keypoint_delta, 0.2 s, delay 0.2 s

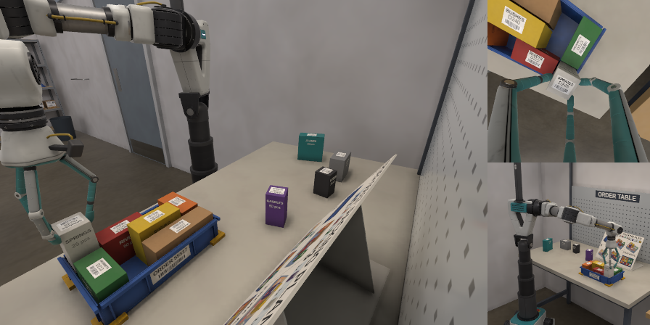R -366 287 356, -4 100 -3, -62 -4 -79, 52, tips 0 -43 200, 20 17 202, -21 17 202. Base. Camera 432, -2 41 91, 100 4 0

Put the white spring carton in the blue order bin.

R500542500491500488510501512t500518497i499491499m501491499 B500500500
